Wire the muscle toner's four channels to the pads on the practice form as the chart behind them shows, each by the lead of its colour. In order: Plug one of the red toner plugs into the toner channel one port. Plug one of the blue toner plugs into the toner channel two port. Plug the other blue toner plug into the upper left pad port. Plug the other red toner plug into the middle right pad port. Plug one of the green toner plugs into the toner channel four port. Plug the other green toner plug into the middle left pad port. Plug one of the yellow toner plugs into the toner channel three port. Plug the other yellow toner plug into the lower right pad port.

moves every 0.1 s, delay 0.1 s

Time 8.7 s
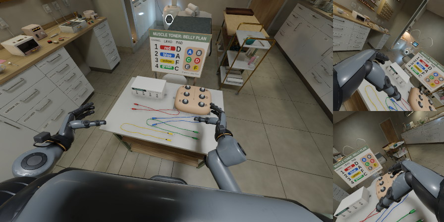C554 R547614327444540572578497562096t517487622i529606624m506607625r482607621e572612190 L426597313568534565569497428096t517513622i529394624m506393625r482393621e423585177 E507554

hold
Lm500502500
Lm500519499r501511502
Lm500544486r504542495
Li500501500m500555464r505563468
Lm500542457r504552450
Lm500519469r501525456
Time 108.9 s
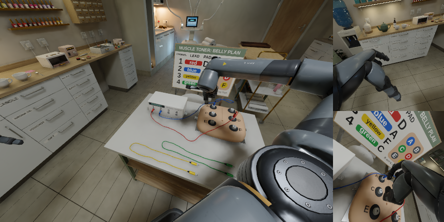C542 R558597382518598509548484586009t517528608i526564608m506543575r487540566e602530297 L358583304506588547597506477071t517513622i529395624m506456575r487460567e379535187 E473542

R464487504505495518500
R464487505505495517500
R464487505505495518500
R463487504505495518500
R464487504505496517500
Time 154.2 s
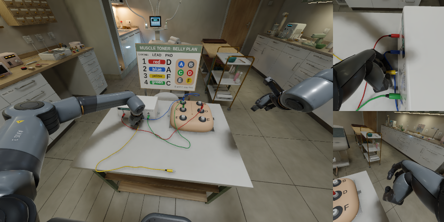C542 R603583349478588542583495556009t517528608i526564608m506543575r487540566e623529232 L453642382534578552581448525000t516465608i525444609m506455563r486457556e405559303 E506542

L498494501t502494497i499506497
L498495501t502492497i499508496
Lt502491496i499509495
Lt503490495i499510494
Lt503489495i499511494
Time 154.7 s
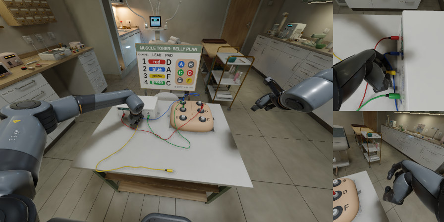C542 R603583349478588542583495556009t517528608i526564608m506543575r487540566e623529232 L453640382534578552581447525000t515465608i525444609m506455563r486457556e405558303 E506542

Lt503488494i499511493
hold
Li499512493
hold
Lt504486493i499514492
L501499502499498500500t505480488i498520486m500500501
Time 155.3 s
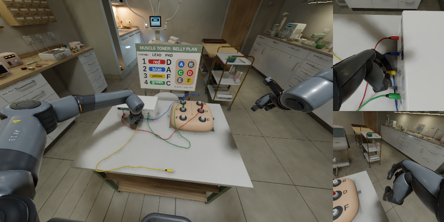C542 R603583349478588542583495556009t517528608i526564608m506543575r487540566e623529232 L453640382534578552581447525000t515465608i525444610m506455563r486457556e405558303 E506542

L501499505498496500500t506477486i498521484
L502499508498494500500i498522484
L503499510498493500500
L504499511498493500500m500500499
L504498512498493500500
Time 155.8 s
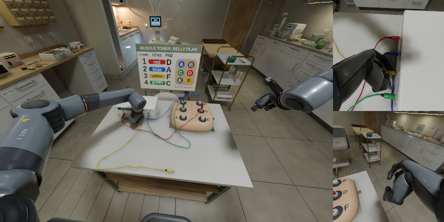C542 R603583349478588542583495556009t517528608i526564608m506543575r487540566e623529232 L453640385529580552579449535000t512462607i525444610m506455564r486457557e408559305 E506542

L503498512499494500500
R501501501 L505498512499496500500
L506498510
hold
R501501501 L505497506502503500500
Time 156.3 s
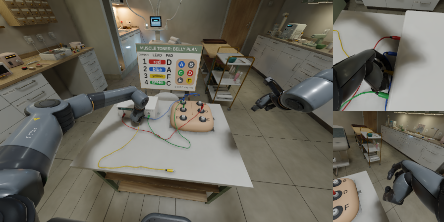C542 R603583349478588542583494556009t517528608i526564608m506543575r487540566e623529232 L454640387524582552575450543000t510460606i525444610m506455563r486457557e414560308 E506542

L504498504503505500500
L502498502503509499500
L501498500504511499500
L501498500504510500500
R500500500 L500498499503508500500
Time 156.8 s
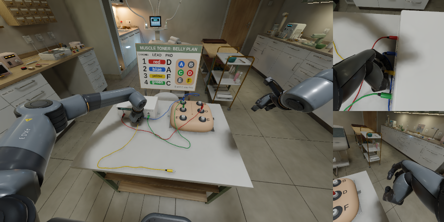C542 R603583349478588542583495556009t517528608i526564608m506543575r487540566e623529231 L453640386530579553579448532000t511461606i525444610m506455563r486457556e410559306 E506542

hold
Lt509480487i498523482
R500500500
R499500501 L501498500
hold
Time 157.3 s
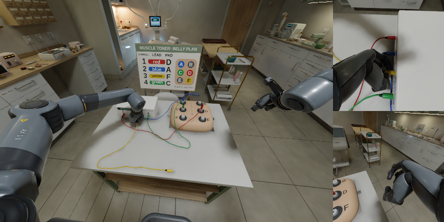C542 R603583349478588542583495556009t517528608i526564608m506543575r487540566e623529231 L453640386533578553581448528000t512461607i525444610m506455563r486457556e408559305 E506542

hold
R501500498 L501498499t509481488i498522484
L501499498t508483490i498520486
Lt507489493i499514490m500501503r500501502
L501499498t505501499i500502496m500502507r500501505
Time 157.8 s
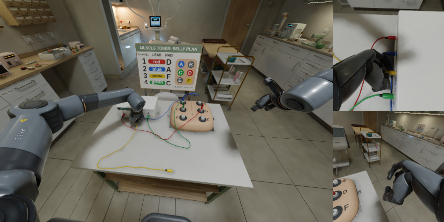C542 R603583349478588542583495556009t517528608i526564608m506543575r487540566e623529231 L453640385533578553581448527000t512461607i525444610m506455563r486457556e408559304 E506542

Lt503509501i501494498m500499508r500503507
Lt504510502i501492499m500500509r500502508
Lt504510501i501493499r500500508
Lt502504500i501495500r500499506
Lt500500499i500496500r500499504
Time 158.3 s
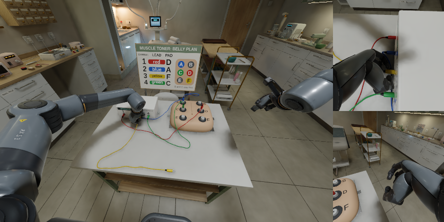C542 R603583349478588542583495556009t517528608i526564608m506543575r487540566e623529232 L454640385533578553581448527010t518472608i526436608m506456575r487460567e407559305 E506542

hold
Lr500500501
Li500499501
Li500500501r500500499
hold
L499499499r500500498
L497495497500502500500i500501500r500500498
L494488495500504501500t500501500
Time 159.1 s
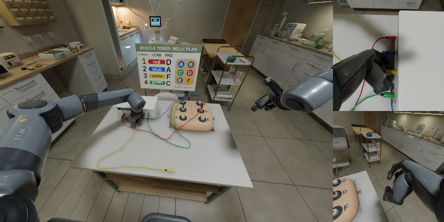C542 R603583349478588542583495556009t517528608i526564608m506543575r487540566e623529232 L453640385533578553581448527009t517471608i526435609m506456575r487459568e407558304 E506542

R500499500 L492474493501507502500t501498499i500503499m500500498r500500498
L492461491501511503500t501500500i500501500m500499500r500501500
L495454492501515504500m500500501
L500456492501517505500t500501500i500499500m500500501
L507465487501518505500i500499500
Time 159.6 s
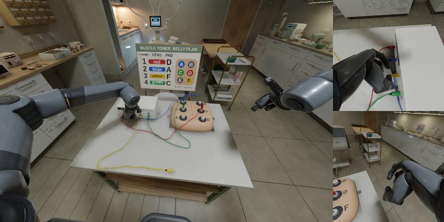C542 R603583349478588542583495556009t517528608i526564608m506543575r487540566e623529232 L450625381538579548586451512008t518471607i525437609m506456575r487460567e399550299 E506542

L513475479501518505500r500499500
L518486471501518505500
L522491465502518505500
L524497461501517505500
L525499459501517506500e495490494
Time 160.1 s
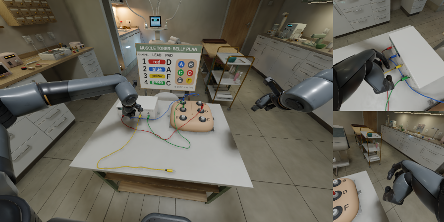C542 R603583349478588542583495556009t517528608i526564608m506543575r487540566e623529232 L458613368544582537590460481009t518472607i526436609m506456575r487459567e393543293 E506542

L526500458501518506500
L526500458501518505500
L525501458501518505500
L526499458501518505500
L527499457501518505500
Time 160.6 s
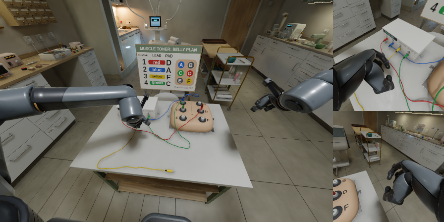C542 R603584349477588542583495556009t517528608i526564608m506543575r487540566e623529232 L471614345546586524582470452009t518472607i526436609m506456575r487459567e392540291 E506542

L526500458501517505500
L525502459501517505500
L525504461501518505500
L523508464501518505500e519502516
L522514466501518505500
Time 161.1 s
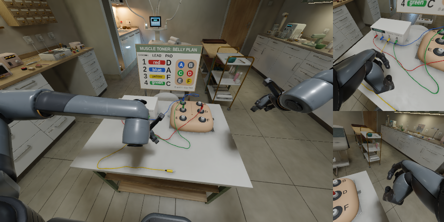C542 R603584349478588542583495556009t517528608i526564608m506543575r487540566e623529232 L485614322543590512564479427009t518472607i526436609m506456575r487459567e397541296 E506542

L519521470501518506500
L517528474501517505500
L514534478501517505500
L512538480502517505500
L510538484502514504500
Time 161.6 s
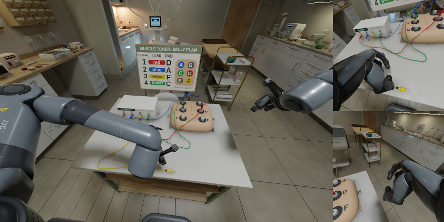C542 R603584349478588542583495556009t517528608i526564608m506543575r487540566e623529232 L494627306536593501539486409009t518472607i526436609m506456575r487459567e408547305 E506542

L508535488501511503500
L504527494500506502500
L501518498500502501500
L500509499500501500500
hold
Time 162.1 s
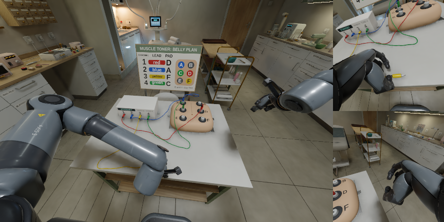C542 R603584349478588542583495556009t517528608i526564608m506543575r487540566e623529232 L497643301530595496523489403009t518472607i526436609m506456575r487459567e415558309 E506542

hold
hold
hold
L503505499
L507511498
L507514498
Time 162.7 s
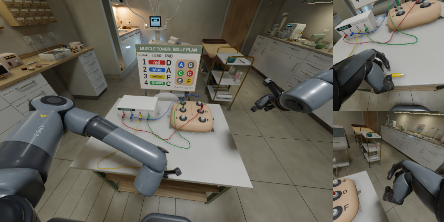C542 R603584349478588542583495556009t517528608i526564608m506543575r487540566e623529232 L498645301531595496523489403009t518472607i526436609m506456575r487459567e416559309 E506542

L505513500500499500500
L503511500
L501509500
L500506499
Lt500498501i500501502
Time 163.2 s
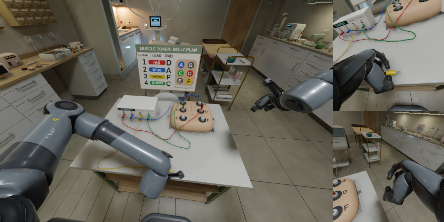C542 R603584349478588542583495556009t517528608i526564608m506543575r487540566e623529232 L500651301531595497524489403009t518472607i525437607m506456575r487459567e419564310 E506542

Lt500496501i500503502
hold
Li500503501
Lt499498500i499503501
Li500503501
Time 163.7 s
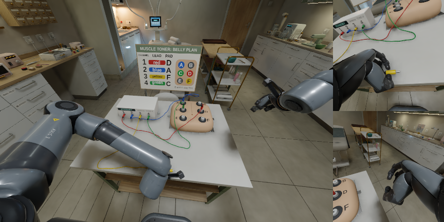C542 R603584349478588542583495556009t517528608i526564608m506543575r487540566e623529232 L500651301531595497524490403004t518469607i525439608m506456575r487459567e419564310 E506542

Lt499503500i500503501
Li500503502
Lt499500500i500499501
Lt500496500i500501500m500500498r500500498
L499505497t501493498i500503498m500500497r500500497
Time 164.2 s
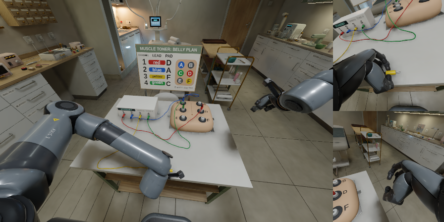C542 R603584349478588542583495556009t517528608i526564608m506543575r487540566e623529232 L500651301531595497524490403003t518470607i525444607m506456575r487459567e419564310 E506542

Lt501493498m500500497
Lt500494499i499504499m500500497r500500497
Lm500500497r500500497
Lm500500497r500500497
hold
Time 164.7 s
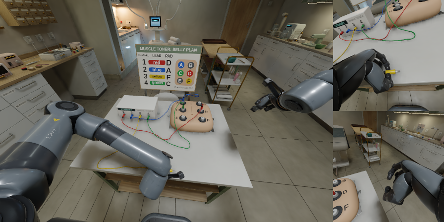C542 R603584349478588542583495556009t517528608i526564608m506543575r487540566e623529232 L500651301531595497524489403000t518467606i525444606m506456571r487459563e419564310 E506542

Li500504499m500500497r500500497
L499503500t500493498i499506498m500500497
L499498500t500492498i499507498m500500497r500499497
L499491500500501501500m500500497
L501481502502502502500r500499498
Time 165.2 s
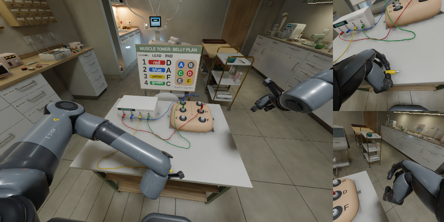C542 R603584349478588542583495556009t517528608i526564608m506543575r487540566e623529232 L500650301530595497524489403000t517466606i525444607m506456566r487459559e419564310 E506542

L504473504503503503500t502496498i500505498m500499498r500499498
L506468507504505506500t502497499i500504499r500499499
L508465510506507509500
L510461512508509511500t501496499i500504498
L512460514509510512500t501495498
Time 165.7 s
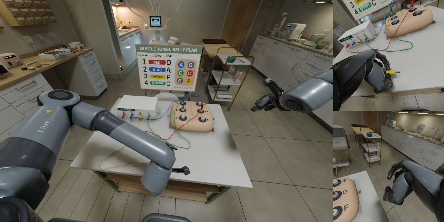C542 R603584349478588542583495556009t517528608i526564608m506543575r487540566e623529232 L502636304522598501517497401000t517466607i525444609m506455563r486457556e422554312 E506542

L514462516509510513500
L515466518509510513500
L517472522510510512500t501496499
L520478526510510512500
L523485529509510513500
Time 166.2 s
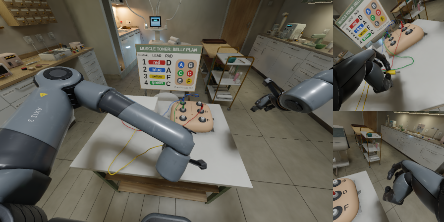C542 R603584349478588542583495556009t517528608i526564608m506543575r487540566e623529232 L509617314501599516496516401000t517466607i525444608m506455563r486457556e433539314 E506542

L526490532509510513500
L528495535510510512500t501495498
L529498537510511512500t501494497i499505497
L530499538510511512500t502493497i500506496
L530499538510511512500t502492497i500507496
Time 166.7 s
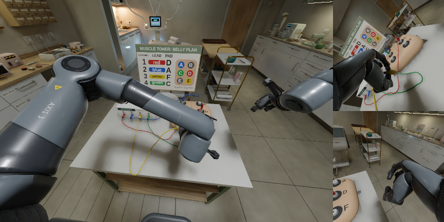C542 R603584349478588542583495556009t517528608i526564608m506543575r487540566e623529232 L522612332483592535473529408000t517466607i525444608m506455563r486457556e448533314 E506542

L529499538510510512500t502491496i499508495
L529499538510510512500t502490496i499509495
L530500539510511512500
L529500538510511512500t502489495i499510494
L529501539510511512500
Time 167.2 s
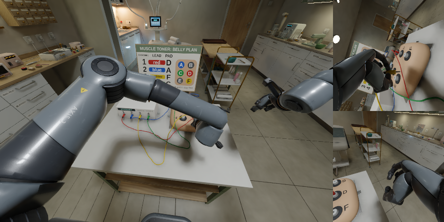C542 R603584349478588542583495556009t517528608i526564608m506543575r487540566e623529232 L538611353471579554449535422000t517465607i525444608m506455563r486457556e464534312 E506542

L529501537509511512500e523515495
L526505534509511511500
L523509531508509509500
L514513520505506505500
L507513509502504502500
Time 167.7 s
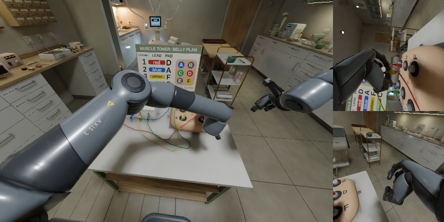C542 R603584349478588542583495556009t517528608i526564608m506543575r487540566e623529232 L553612373466561572428533438000t517465607i525444608m506455563r486457556e477542308 E506542

L501509502501502500500
L499504500t502493498i499508496
Lt502496499i500505497
hold
hold
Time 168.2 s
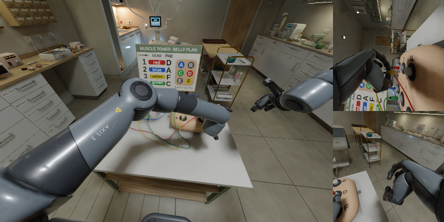C542 R603584349478588542583495556009t517528608i526564608m506543575r487540566e623529232 L554616375468559574426533441000t517466608i525444609m506455563r486457556e479545307 E506542

hold
L501503501
L501507502
L501509501
L501508501
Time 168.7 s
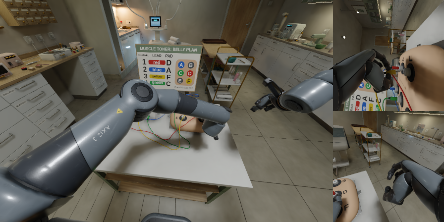C542 R603584349478588542583495556009t517528608i526564608m506543575r487540566e623529232 L555618376468559574426533441000t518466608i525444608m506455563r486457556e480546307 E506542

L500506501
L500504500
L501502496
L502501494
L503501493
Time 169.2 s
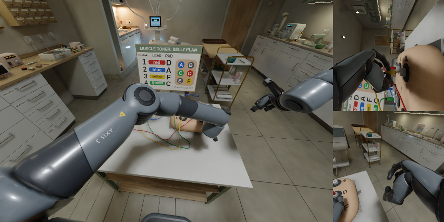C542 R603584349478588542583495556009t517528608i526564608m506543575r487540566e623529232 L555620376468559574426533441000t517466608i525444609m506455563r486457556e481548307 E506542

L504501493t502494497i500506496
Lt502493497i499507496
L501500498t502492496i499508495
Lt502490495
Lt502489495i499509495
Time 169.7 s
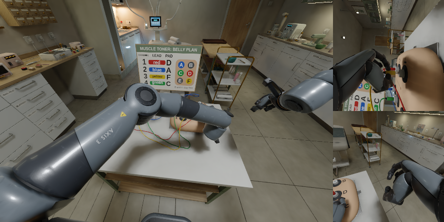C542 R603584349478588542583495556009t517528608i526564608m506543575r487540566e623529232 L556620373468559574426533442000t516466608i525444608m506455563r486457556e482548306 E506542

Lt502492497i500507497
Lt502495498i500505498
Lt502495498
hold
Lt502493497i499506497
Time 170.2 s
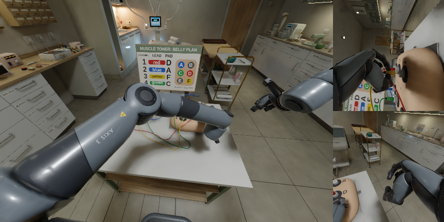C542 R603584349478588542583495556009t517528608i526564608m506543575r487540566e623529232 L556620373468559574426533442000t516466608i525444609m506455563r486457556e482548306 E506542

L499502499501500498500t502490495i499509495m500500501
L499505499502500496500t503489494i499510494
L499508499503500494500t503487494i499511493
L499511499503500493500t504486493i499513492m500500499
L498513500503500493500t505484492i499515490
L498513500502500493500t506482490i499517488e502507499
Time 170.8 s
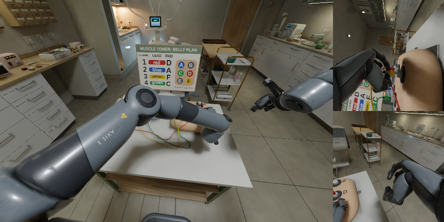C542 R603584349478588542583495556009t517528608i526564608m506543575r487540566e623529232 L556622374472558576429541443000t514465607i525444609m506455564r486457557e482550307 E506542

L499514499502501494500t507481489i499519487e505505497
L499515499501501496500t508480488i498521485e506504497
L498514499t509481489
L498512498
L498507498499500503500
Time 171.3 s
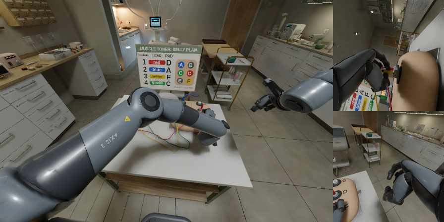C542 R603583349478588542583495556009t517528608i526564608m506543575r487540566e623529232 L556625374478557579433550445000t511461605i525444609m506455563r486457557e483551306 E506542

L499505498497500505500
L500502499496500508500
L501499499495500510500
L501497499496500509500
L501497499497501507500
